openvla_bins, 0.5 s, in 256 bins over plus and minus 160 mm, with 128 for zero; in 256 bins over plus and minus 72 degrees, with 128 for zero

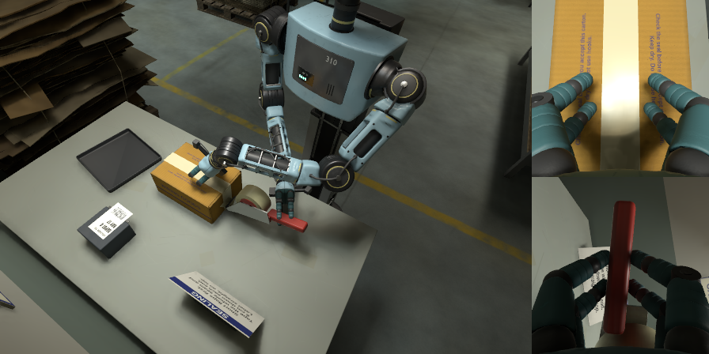R 61 130 894, -4 74 -67, -8 -67 -74, 15, tips 19 -16 130, 19 16 130, -19 13 130, -19 -18 131. L -221 -20 983, -53 23 81, 53 -66 54, 56, tips 19 36 131, 19 -36 131, -19 -35 131, -19 36 131. Base. Camera 914, 4 -61 -79

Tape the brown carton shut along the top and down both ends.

128 128 128 128 128 128 1 128 128 128 128 127 127 128 127 128 128 128 128 128 123 122 128 128 128 128 128 128 128 128 128 128 128 128 128 128 129 128 128 128 128
